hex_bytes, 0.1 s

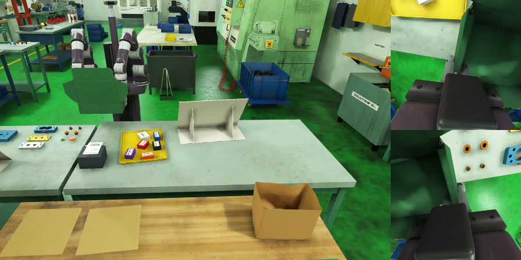R -703 667 1508, 0 100 -8, -100 0 -7, 13. L -453 667 1529, 0 100 -8, -100 0 -7, 13. Base. Camera 1695, 1 49 87, 100 -2 0

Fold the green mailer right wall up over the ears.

7E48007F1800807800ED87E48007F1800807800EC47D1800800
